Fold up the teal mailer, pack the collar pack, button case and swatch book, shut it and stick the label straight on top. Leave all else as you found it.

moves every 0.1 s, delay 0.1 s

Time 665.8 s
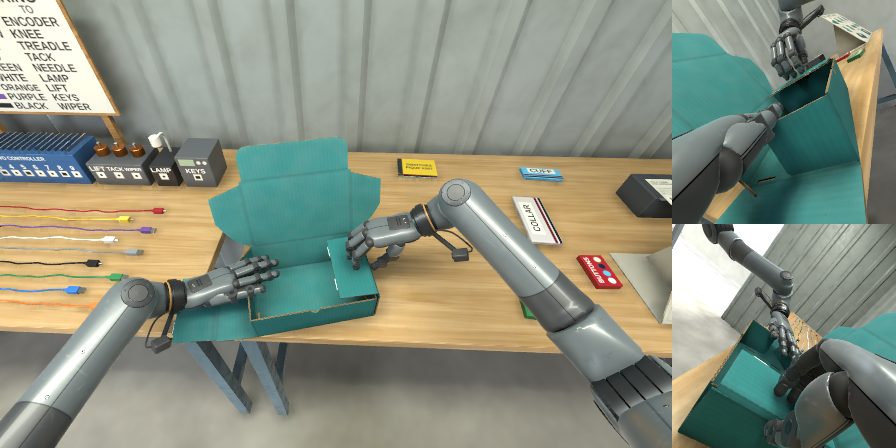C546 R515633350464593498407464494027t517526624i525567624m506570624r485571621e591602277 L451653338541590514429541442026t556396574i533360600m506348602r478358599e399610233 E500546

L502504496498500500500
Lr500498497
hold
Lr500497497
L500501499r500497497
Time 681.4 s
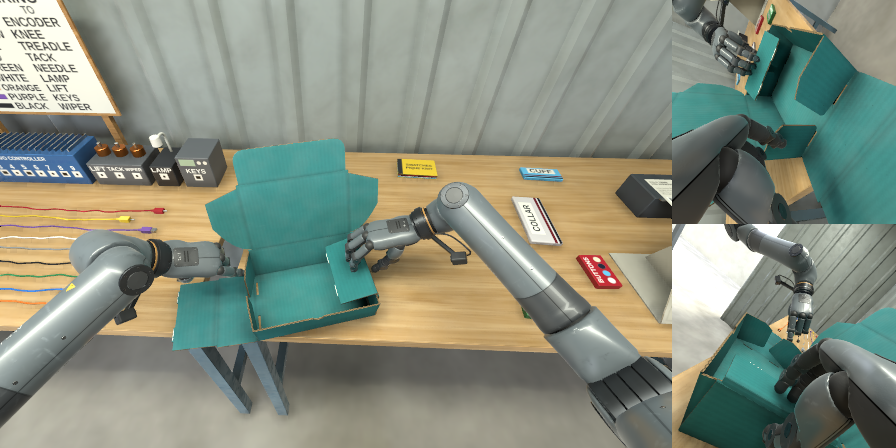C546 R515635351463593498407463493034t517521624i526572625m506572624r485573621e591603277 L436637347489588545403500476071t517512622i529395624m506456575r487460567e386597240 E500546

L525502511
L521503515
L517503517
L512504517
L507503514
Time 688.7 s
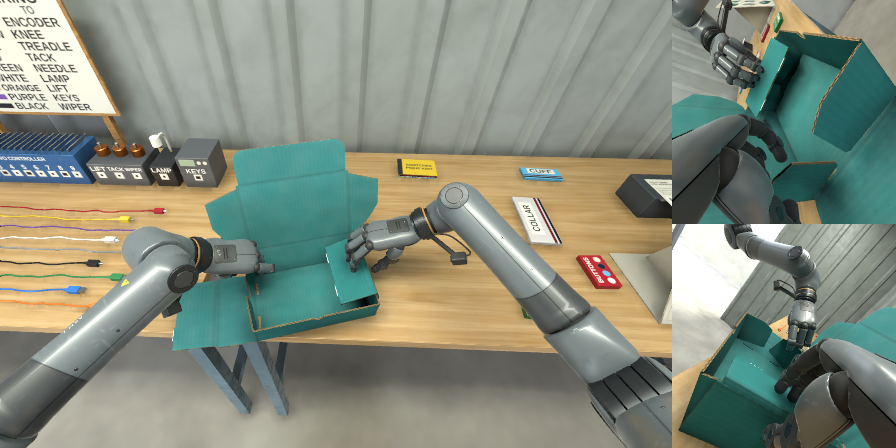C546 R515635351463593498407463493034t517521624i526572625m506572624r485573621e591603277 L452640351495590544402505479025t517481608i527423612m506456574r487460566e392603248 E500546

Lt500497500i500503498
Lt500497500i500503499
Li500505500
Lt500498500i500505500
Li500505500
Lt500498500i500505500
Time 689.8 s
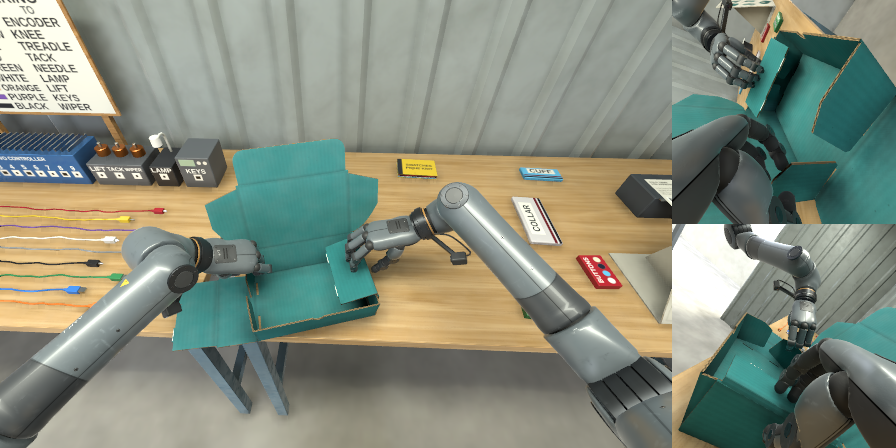C546 R515635351463593498407463493034t517521624i526572625m506572624r485573621e591603277 L452640351495590544402505479011t518474608i525437609m506456575r487460567e392603248 E500546

Rm500498502 Lt500497500i500505500
Lt500497500i500505500
Lt500497500i500505500
Rm500498501 Lt500496500i500505500
Lt500496500i500505500
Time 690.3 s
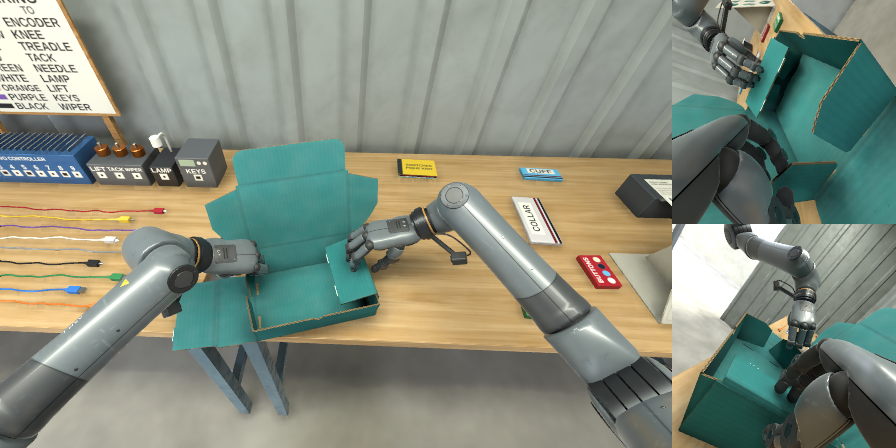C546 R515635351463593498407463493034t517521624i526572625m506572625r485573621e591603277 L452640351495590544402505479003t518469608i525445609m506456575r487460567e392603248 E500546

Lt500495499
Lt500495499
Rm500498500 Lt500499499i500502499
Lt501493496i500508494m500500498r500500498
Lt502487493i499514490m500500497r500500497
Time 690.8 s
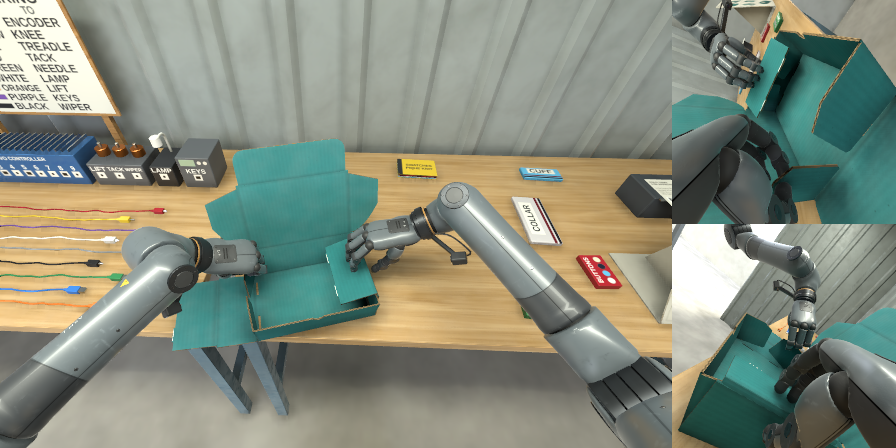C546 R515635351463593498407463493034t517521624i526572625m506572625r485573621e591603277 L452640351495590544402505479000t517465608i524449610m506456575r487460567e392603248 E500546

Lt503483490i499516487m500500497
Li499516488m500500497r500500497
Lt503483491m500500497r500500497
Lm500500497r500500497
Lm500500497r500500497
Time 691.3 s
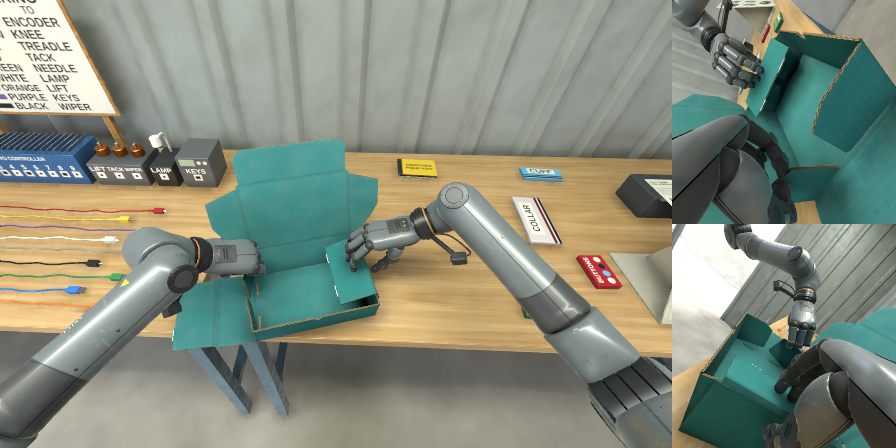C546 R515635351463593498407463493034t517521624i526572625m506572625r485573621e591603277 L452640351495590544402505479000t517464607i524450609m506456570r487459562e392603248 E500546

Li499517487m500500497
R500503500m500498500 Lm500500497r500499497
R500499500
R500496500m500499500 Lm500500497r500499498
R501494500
R500495500
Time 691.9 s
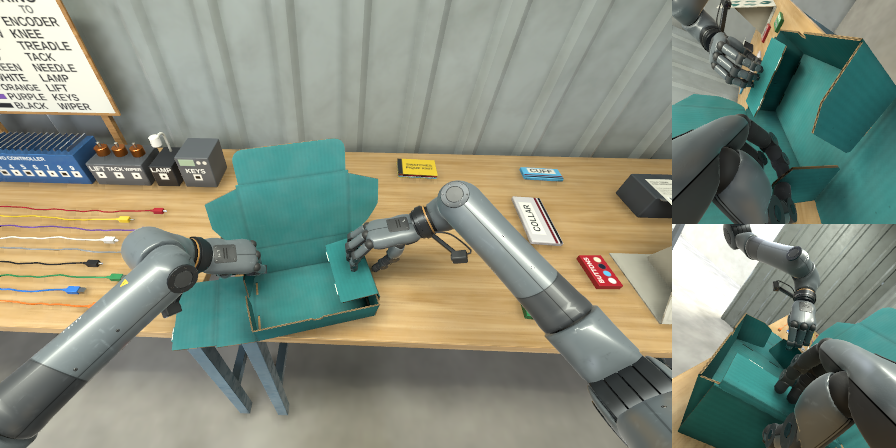C546 R515634350464593498407464494033t517521624i526572625m506571624r485573621e591602277 L452640351495590544402505479000t517464607i524450609m506456565r487458557e392603247 E500546

hold
hold
Rm500501501
L501501499
Rm500502500 L503504496502500501500
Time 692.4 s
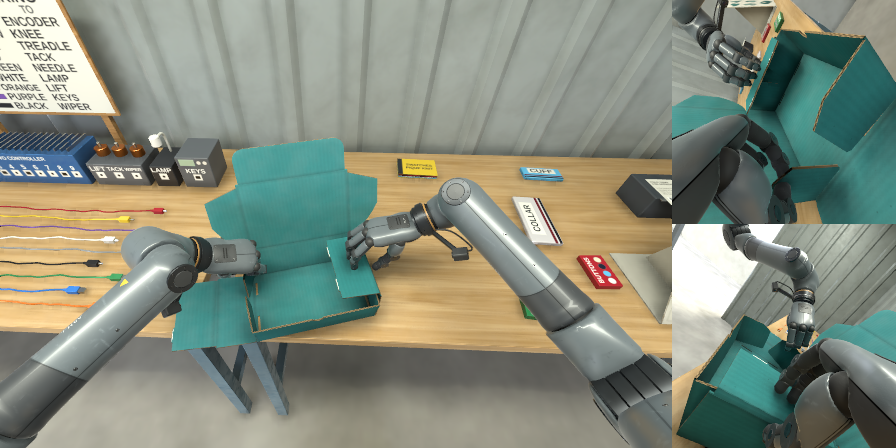C546 R515633350465594497407465494034t517521624i526572625m506571625r485573621e591602277 L452640351495590544402505479000t517464607i524450609m506456563r487458557e392603247 E500546

L505507492505500502500
L506509490507500502500
L507509491507501502500
L505507494
hold
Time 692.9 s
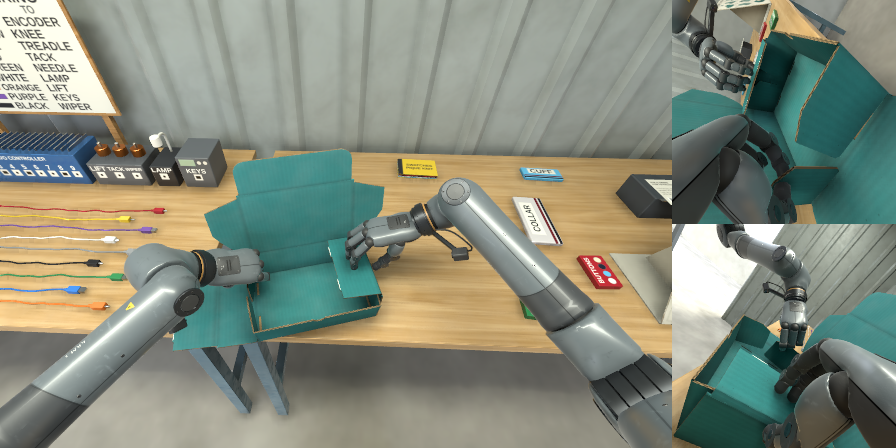C546 R515633351465594497407465494035t517521624i526572625m506573625r485573621e591602277 L454642348493585552402505479000t517464607i524450609m506456563r487458557e393605241 E500546

Rm500499500 L501503500
hold
Ri500500499 L501503501
Rt500501499 L501503506499503500500
L500503512499506500500
L500502515500507501500
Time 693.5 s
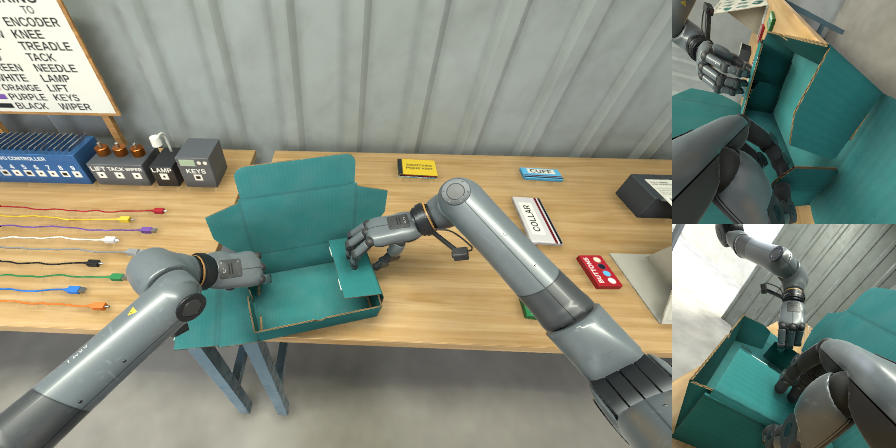C546 R515632351465594497407465494035t517521624i526572624m506572625r485573621e591602278 L454643349495584553402505482000t517464607i524450609m506456563r487458557e393604244 E500546

R500501501 L500502516500507501500e500496518
Ri500500501 L500503515499508500500e501496519
L500503515499508500500
Rt500501500 L500503515500507500500
L501502514500506500500
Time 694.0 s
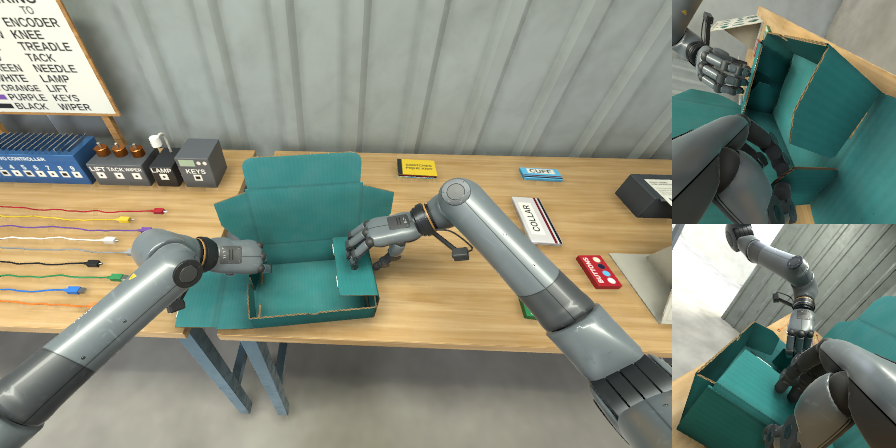C546 R515633351465594497407465494035t517521623i526572625m506572625r485573621e591602277 L454643356501584554400505494000t517464607i524450609m506456563r487458557e392602252 E500546

Rt500501501 L501502509499504501500
Rt500501501
L500503501
hold
Rm500501500
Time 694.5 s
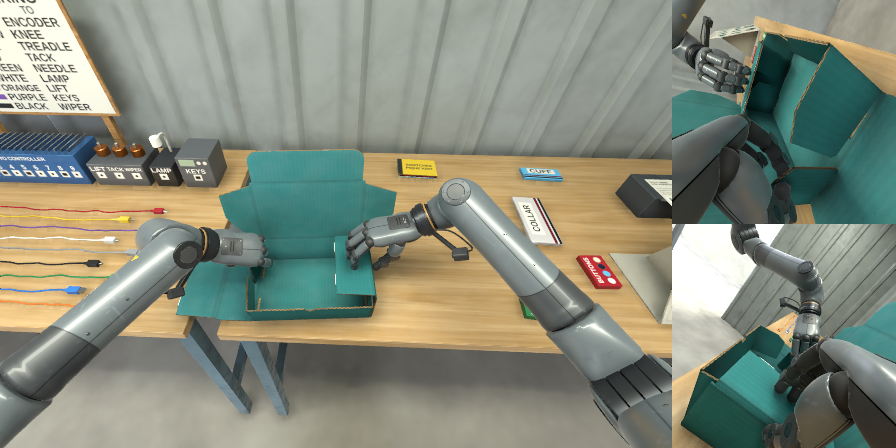C546 R515633351465594497407465494034t517521624i526572625m506572625r485573621e591602277 L455643360504585553400505500000t517464607i524450609m506456563r487458557e393601256 E500546

R500500501t500499500i500502500m500502500r500501500
R502493500500501499500t500493500i501507500m500509500r499507500
R504485500500502497500t500491500i501508500r499508500
R505480500500502496500
R504478500500501495500m500501500
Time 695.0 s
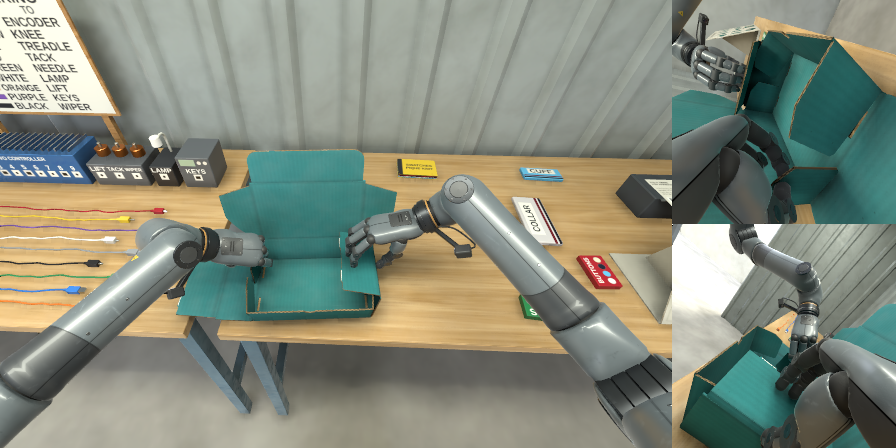C546 R516629350467594498406467495046t517516624i526578625m506579625r485578621e593601277 L455642360504585553400505500000t517464607i524450609m506456563r487458557e393601256 E500546

R501474500500501492500t500499500
R498470501500500489500
R496469500500500487500
R495473499502500488500
R492484497508501492500
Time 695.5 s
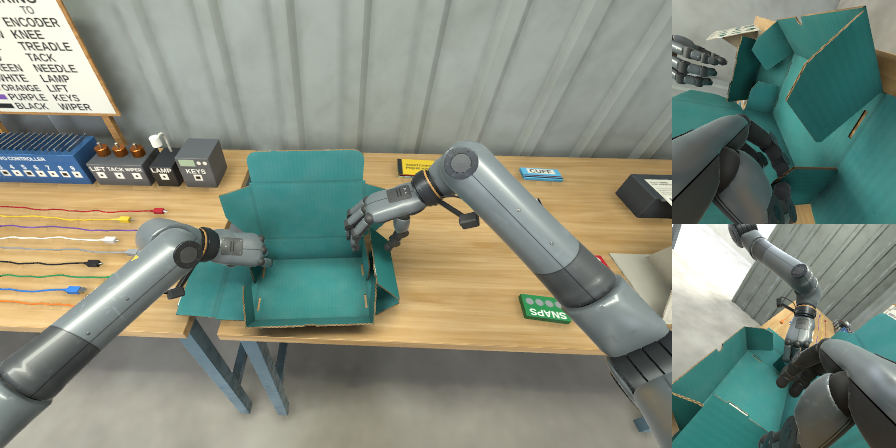C546 R517615350483599499401483496051t517513624i527580625m506580625r484581621e595593283 L455643360504585553400505500000t517464607i524450609m506456563r487458557e393601256 E500546

R490495495514501495500
R489502493516500497500
R490504493515500498500
R493503496510500499500
R497501499
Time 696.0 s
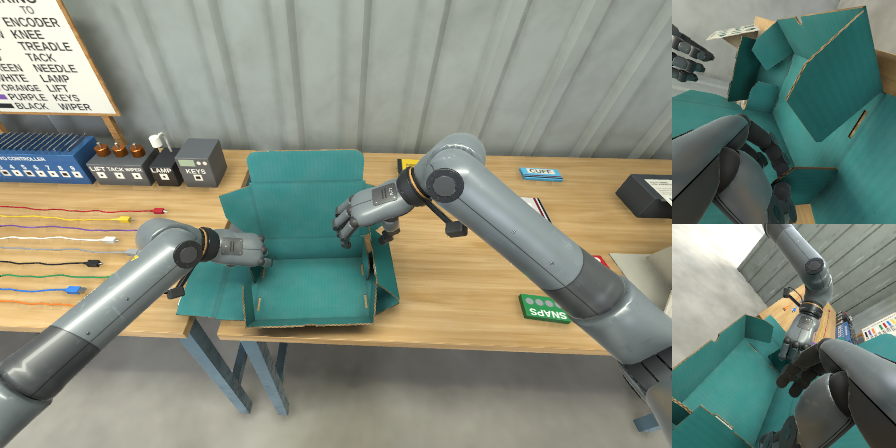C546 R512611348493597522400494495051t517513624i527580625m506580625r484581621e598593282 L455643360504585553400505500000t517464607i524450609m506456563r487458557e393601256 E500546

hold
hold
Ri500501500m500499500
Rt500494500i501507501m500489495r501494499
Rt500485500i502515501m500474481r502475488
Rt500479499i502521499m500468463r503463469
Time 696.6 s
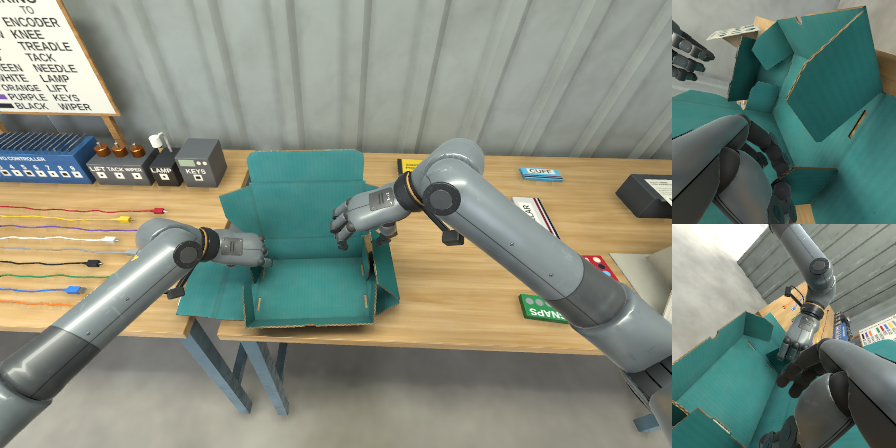C546 R511611348493597525400495495052t517512624i527582625m506577623r485579620e598593281 L455643360504585553400505500000t517464607i524450609m506456563r487458557e393601256 E500546

Rt500481497m500477460r502470454
Ri501509498m500491472r501485464
Rm500498488
Rm500500496r500499493
Rt500499500r500501495
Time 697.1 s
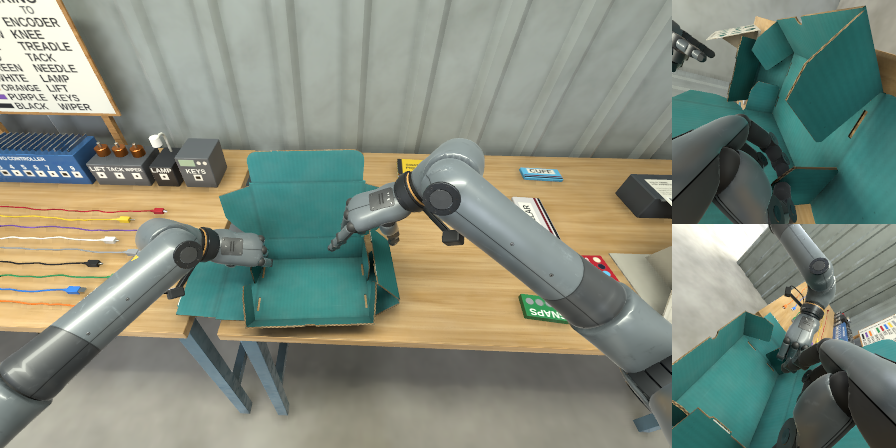C546 R511611348493597525400494495069t517488622i529604624m506544577r487540572e598593281 L455643360504585553400505500000t517464607i524450609m506456563r487458557e393601256 E500546

Rm500500499
Lt504483491i499517485m500499500r500499499
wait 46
Lt505483492i499518485
hold
hold
hold
hold
hold
R491511502507500500500t500507502i500498501
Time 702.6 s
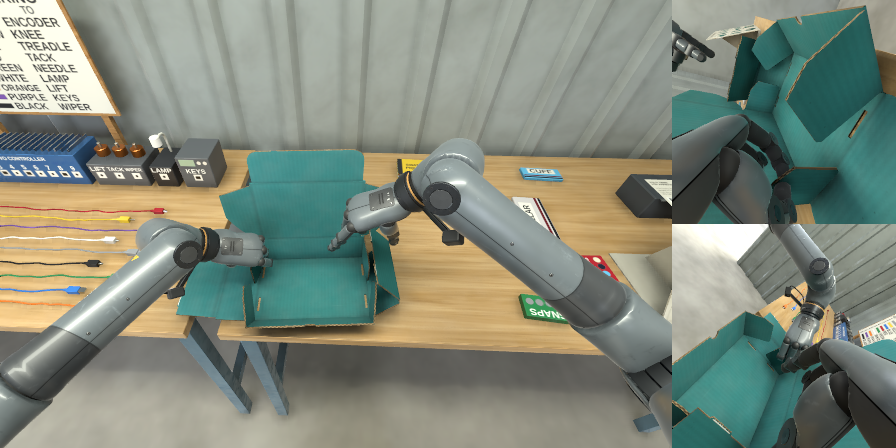C546 R511611348493597525400494495070t517487622i529604624m506544575r487541567e598593281 L455643360504585553400505500000t517464607i524450609m506455563r486457556e393601256 E500546

R483521503515500500500t500514502i499493501
R481524504518500500500t500516499i499489501
R483524506516500501500t500513495i499488499
R489525509510500501500t500511488i499490494
R495527513t500511486i499489488
